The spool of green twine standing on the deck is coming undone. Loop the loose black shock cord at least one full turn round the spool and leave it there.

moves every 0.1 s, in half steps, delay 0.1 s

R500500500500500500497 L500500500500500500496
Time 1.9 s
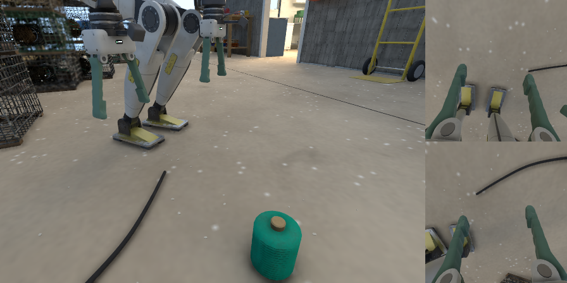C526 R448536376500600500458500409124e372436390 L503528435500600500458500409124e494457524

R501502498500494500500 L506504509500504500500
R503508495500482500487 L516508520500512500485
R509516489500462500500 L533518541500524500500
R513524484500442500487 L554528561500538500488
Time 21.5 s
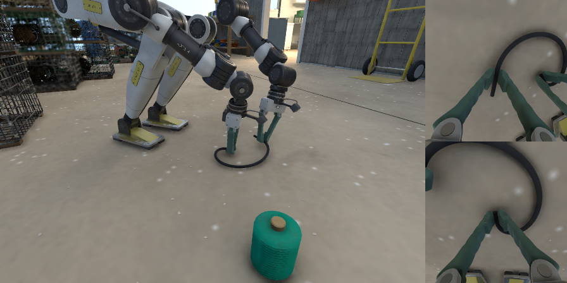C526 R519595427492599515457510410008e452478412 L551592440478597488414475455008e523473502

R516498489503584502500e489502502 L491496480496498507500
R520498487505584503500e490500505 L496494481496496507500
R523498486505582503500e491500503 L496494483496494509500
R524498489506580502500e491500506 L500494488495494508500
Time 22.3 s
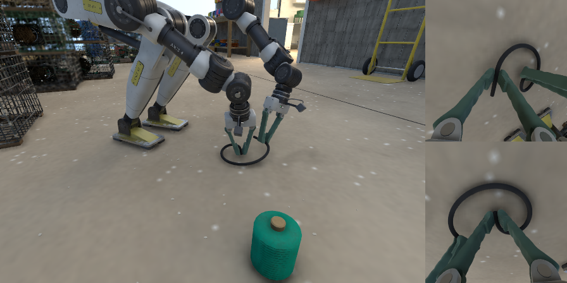C526 R528594422511597522401510507008e449478414 L550589434468592479421462452008e528470497

R537500495508562498500e507500497 L516486494488492507500
R534500496507554497500e507502497 L513486494490492505500
R525498495506538499500e504500498 L510490495491494503500
R515498495503522499500e504500498 L505494496493496503500
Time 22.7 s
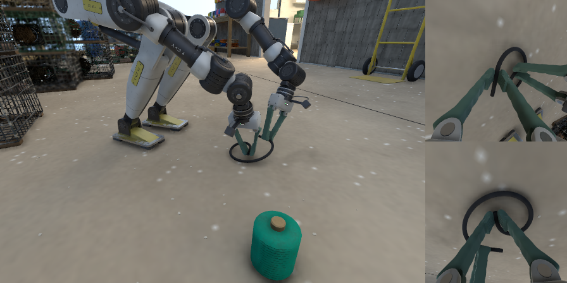C526 R536594421521596520413509548008e451478414 L553586433465589470426454451008e531469498

R507500500501510498500
hold
L500500500
hold
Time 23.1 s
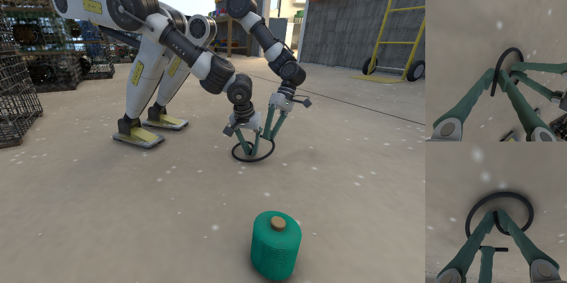C526 R537594421523595520416509554008e451478413 L554586432465588467427453451008e531469498

hold
hold
hold
hold
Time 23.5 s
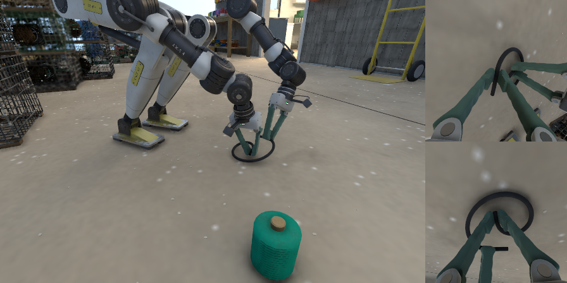C526 R537594421523595520416509553008e451478413 L554586432465588468427453451008e531469498

hold
hold
hold
hold
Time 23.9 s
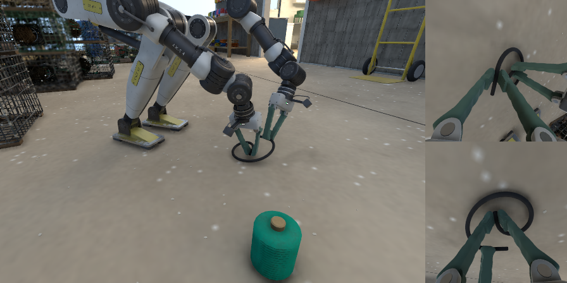C526 R537594421523595520416509553008e451478413 L554586432465588468427453451008e531469498

hold
hold
hold
hold
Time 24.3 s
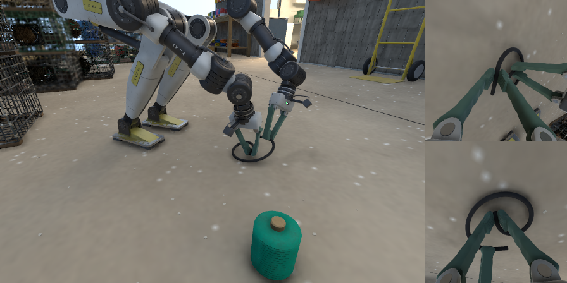C526 R537594421523595520416509553008e451478413 L554586432465588468427453451008e532469498

hold
hold
hold
hold
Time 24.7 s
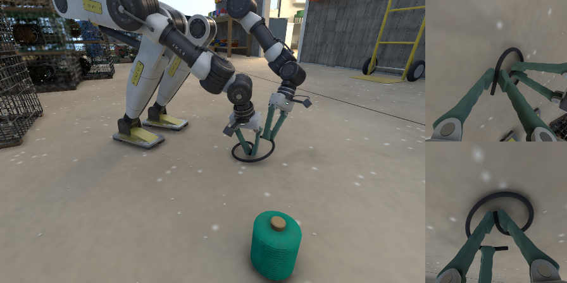C526 R537594421523595520416509553008e451478413 L554586432465588468427453451008e531469498

hold
hold
hold
hold
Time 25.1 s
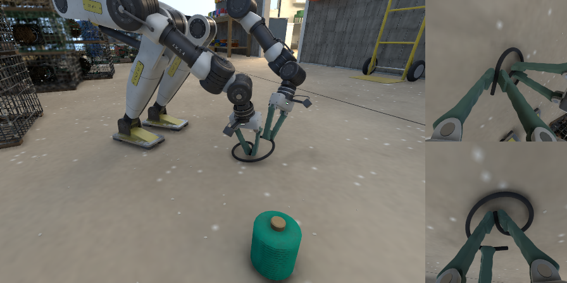C526 R537594421523595520416509553008e451478413 L554586432465588468427453451008e531469498

hold
R501500498e500504481
Re498506466
Re497506460
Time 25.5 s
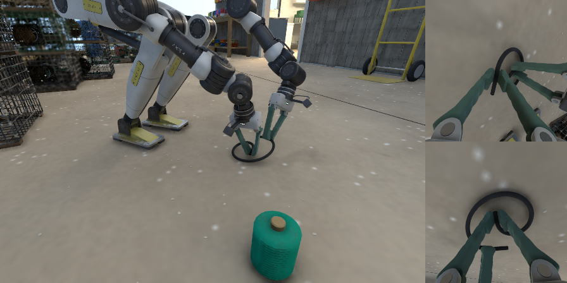C526 R537594421523595519416510553008e451478412 L554586432465588468427453451008e531469498

R499500502e499504461
Re501502462
Re503502462
R503500499503506499500 L503500499499500502500
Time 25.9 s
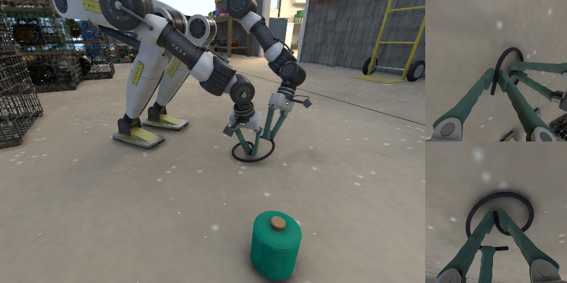C526 R537594421523595519416510553008e450479404 L554586432465588468427453451008e532469498

R504500500503512499500 L506500499497500505500
R509500501504522498500e495500508 L510498499494500506500
R513500499505532496500 L509496497493500507500
R514500497506536494500 L509496497493498507500e549470487
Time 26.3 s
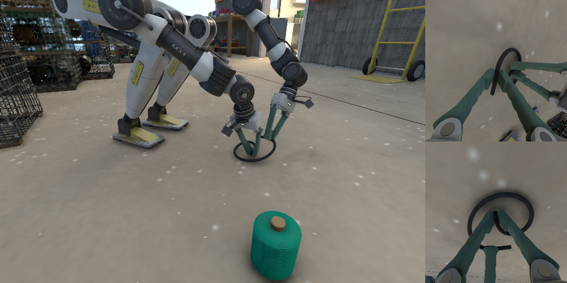C526 R539594421526595518423509563008e450479402 L555586432462586465428449452008e537467497

R514498497506536494500 L510494495493498507500e537476491
R515498495504538493500 L506494494492498505500e519490496
R517500496504538493500 L504494493493498503500e508498503
R514500497504538493500 L507496497493496500500e493508510
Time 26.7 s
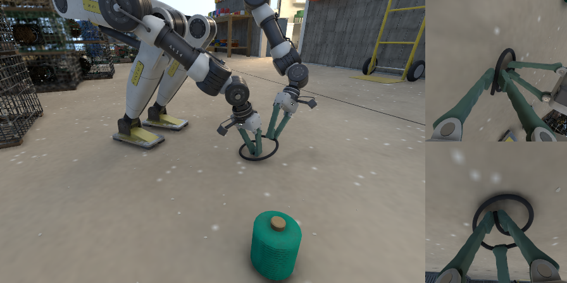C526 R542594420535593515444508582008e448479407 L556584431459581459432443455008e545462495

R514500497504536493500 L508496498491494499500e479518518
R511500498503528495500 L507496500492488495500
R507500497504516498500 L500494500494486491500e434544536
R504498498504506498500 L492490497495484490500
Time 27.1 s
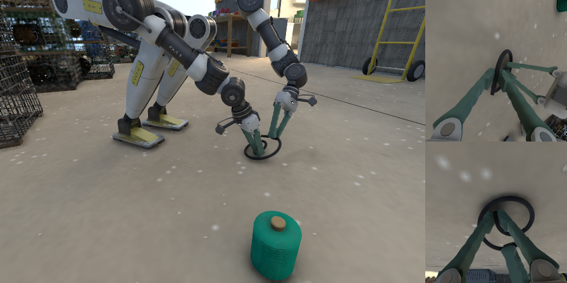C526 R545594420541591509464507593008e448479413 L558584431464581453433442453008e540466499

R501498498506500499500 L491492496500482488500e412542536
R500500500508496503500 L489496495503480488500e416536538
R499500497509494504500e508500495 L489496495505478484500e414530537
R499500497509494504500 L487496494507474481500
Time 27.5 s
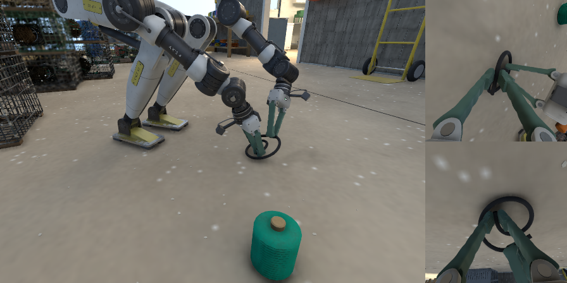C526 R545593419541590513464503593008e449479413 L556582430477584450435449444008e522475506

R497500501509494504500 L487494494511472479500
R498500499509494504500 L486494496512472477500
R499498497512494503500 L487496499512472477500
R499498497511494502500 L486498500512474474500
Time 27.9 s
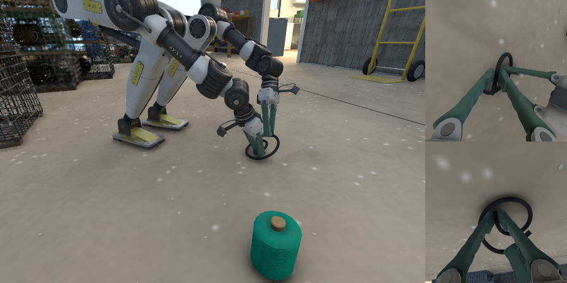C526 R544593419538590520460496592008e451478411 L554581429497589454440462430008e502479512

R500500500508494498500 L487500501510478470500
R499500502505496492500 L490504505500484467500e470504540
R501498503505496484500 L491510506492492464500e492506552
R501498503506496480500 L493512507489496465500e506504547
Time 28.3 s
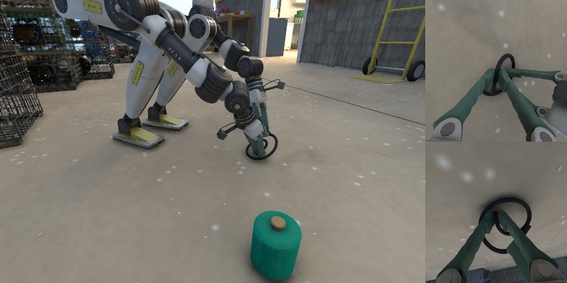C526 R544593419540588527456492590008e452479408 L551581429525588460446478419008e491479518

R501498503505496482500 L495508504492498476500e510502528
L499504502496500488500e521502519
R499500502502500497500 Le532502516
Le537502517
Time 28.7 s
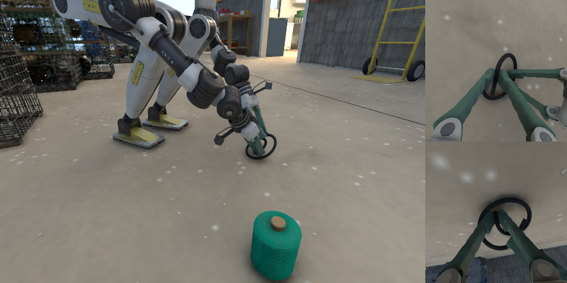C526 R544593420548582531454494588008e449479407 L550582430539581456444483419008e493480525

Le540500516
Le541500514
Le542498513
Le540498512
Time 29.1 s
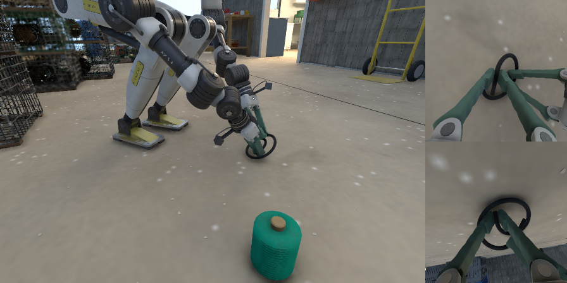C526 R544593420548582531454494588008e449479407 L550582430539581456444483419008e502480528

Le541496510
Le541496507
R500500500500498500500 L501508503499500490500
R502502501498494499500 L500516504497498472500e481500466
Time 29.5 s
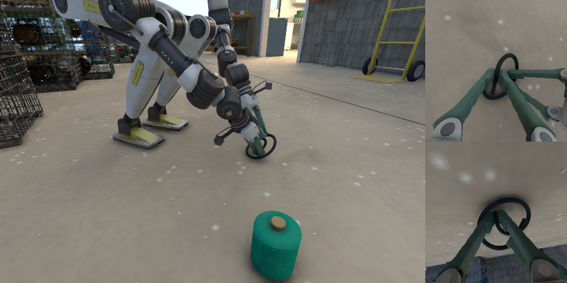C526 R544593420548582531454494588008e449479407 L550582430539581456444484419008e510480530

R503502502498492503500 L498518506497500460500e465500447
R505502503497490508500 L502516508500508460500
R506502502496488509500 L501514506502518471500
R506502499493488510500 L499512502501530487500
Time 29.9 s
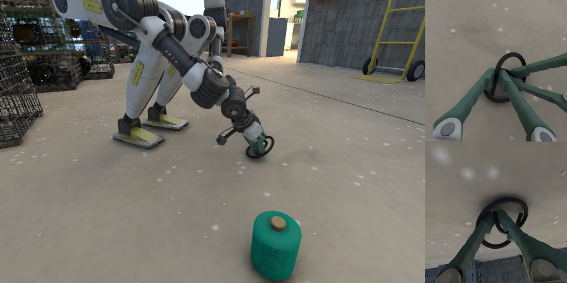C526 R545593420543584533448494585008e452479405 L550586431557568453438498422008e506480522

R503500495494488513500 L496510500503536499500
R503500495496490514500 L492508502505538508500
R502500494495490516500 L488510504509536513500
R503500492495488518500 L487512506512534515500
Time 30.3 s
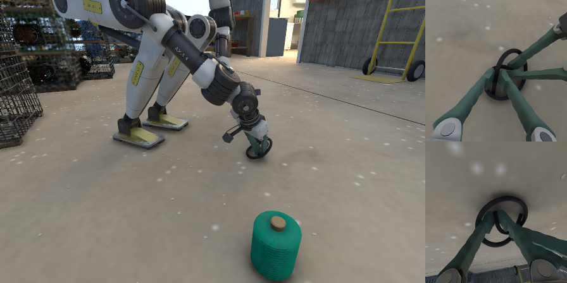C526 R546594419533589532442492581008e457478403 L550587431544568442420500439008e512479527

R498494492495484523500 L483514508518522516500
R491486492496482528500 L485516509525506514500e530494498
R487478491495480530500 L487512506531494508500
R485474490495480530500 L491510503533488505500
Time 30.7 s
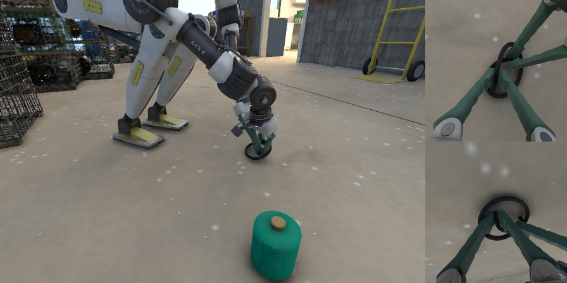C526 R545592418513594531435484574008e466476400 L547589432531579448414500449008e522478531

R486478489492480528500 L492510505535486501500
R486486484486478525500 L493512507534486498500
R491492480484474518500 L493510507530490498500
R493496481482472510500 L496508507525494497500
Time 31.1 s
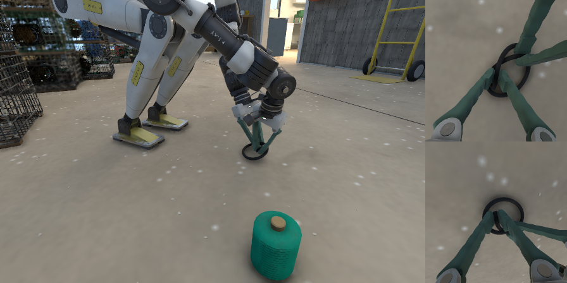C526 R542588415490597524427477564008e477472398 L546591431535589470419512443008e520478522

R495498485485476505500 L498506506519496496500
R498500492490482501500 L500504504514498497500
R502500494496490500500 L500504504
hold
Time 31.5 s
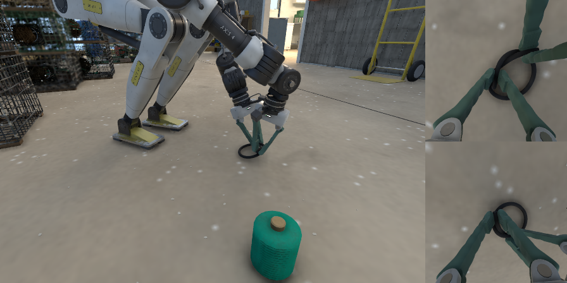C526 R541587412485598512418480554008e481470397 L546591432537591481420521443008e518477514

hold
L498504506502498501516
hold
L500504504
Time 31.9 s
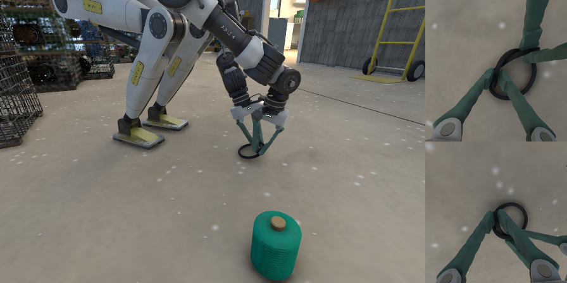C526 R541587412485598512418480553008e481470397 L545591432537591482421521443013e518477514

hold
hold
L497496501
L494490501
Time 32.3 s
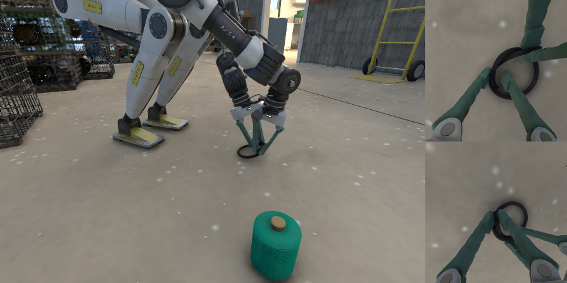C526 R541587412485598512418480553008e481470397 L545591432537591482421521443024e518477514

L490478505
L486466507500500500504
R500502500501500498500 L487456520501494503500
R503506499506500499500 L497448538505486508514
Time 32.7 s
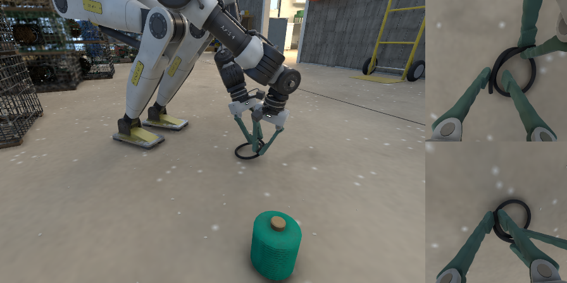C526 R541587412485598513418480553008e481470397 L543586434537591482421521443028e519478518

R505512496513502499500e530484483 L512450563508474517500e505502565
R509518494518502498500e548472477 L528460585510462525514e496502569
R507518493517502496500e552468479 L536472592509458527500e485502564
R507512497513502499500e546468487 L537480583505460525500e474500548
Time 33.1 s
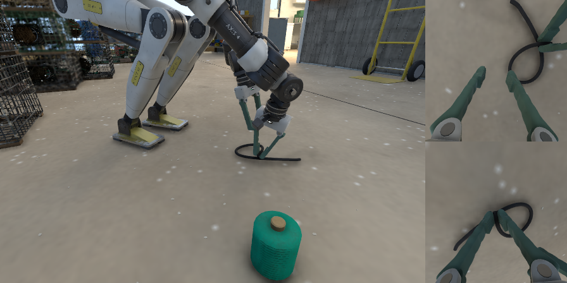C526 R542591411486597522418476552008e487467394 L546576448526596494432514428049e519478532

R503506499508500498500e538472493 L535486575504462524508e465504532
L531488570501464524500e459504516
R500502500 L529490569499464523500e456506505
L526492560500470519500e461506494
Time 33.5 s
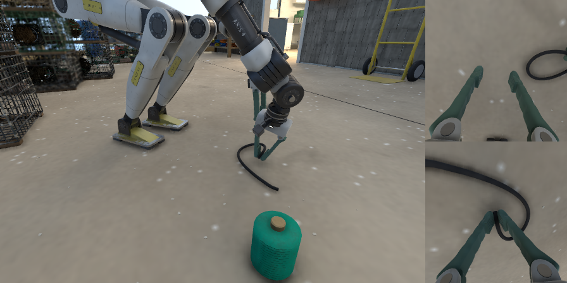C526 R543592411487595527418475551008e495461392 L553573464509600499453504412057e512479540

L518496542501480513500
R500500500502500501518 L511498524500488507500
L506498509501494503503
hold
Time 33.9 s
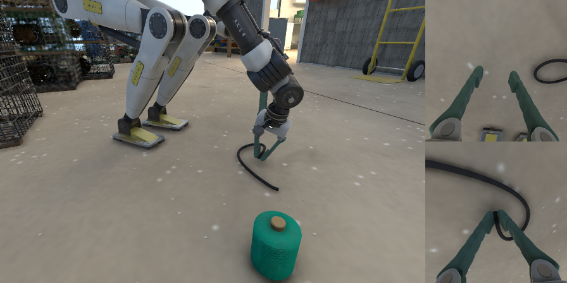C526 R543592411487595528418474551008e496461392 L556572472500600499466499406057e505480538

hold
hold
hold
R504496498
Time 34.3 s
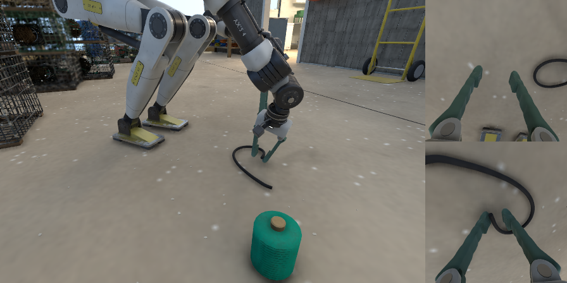C526 R543592411487595528418474551026e496460392 L557572472500600500466500406060e505480538

R504490493e477516495
R507482490e454532497
R503472492e440538501
R503464492500500500515e442532501
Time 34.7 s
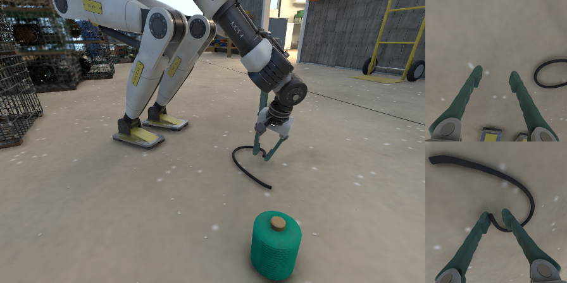C526 R544589409487595527418474551026e492464392 L557572472500600500466500406060e505480538

R495462497497500498500e440534501
R491460503492496495500e432536509
R487456509489494495500e431532515
R486454510489494495500e439524518
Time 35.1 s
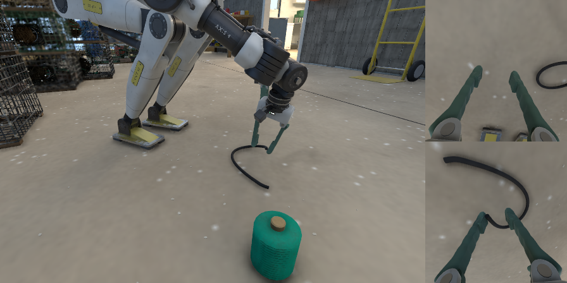C526 R543580409489597523416479550041e478472393 L557572472500600500466500406060e505480538

R484454511485494493522e437522512
R476450518479490489500e427522503
R472446525475486486521
R476456523479488489500
